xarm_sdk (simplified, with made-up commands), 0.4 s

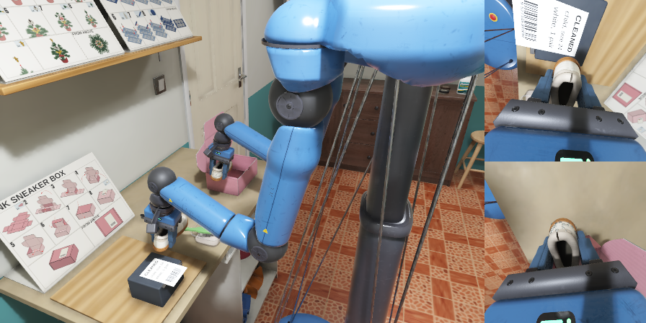R 487 -275 142, 18 0 -98, 98 -4 18, 46. L 486 146 141, 17 -7 -98, 98 3 17, 46. Base. Camera -25 811 807, 31 -83 -46, -94 -33 -3
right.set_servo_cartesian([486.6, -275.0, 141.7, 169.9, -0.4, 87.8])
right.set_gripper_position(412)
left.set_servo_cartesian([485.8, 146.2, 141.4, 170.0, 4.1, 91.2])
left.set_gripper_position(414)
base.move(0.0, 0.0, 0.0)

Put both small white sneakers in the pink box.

right.set_servo_cartesian([486.3, -277.0, 141.5, 169.9, -0.5, 87.9])
right.set_gripper_position(323)
left.set_servo_cartesian([485.5, 144.5, 142.2, 170.0, 4.0, 91.2])
left.set_gripper_position(327)
base.move(-4.5, -95.2, -1.2)
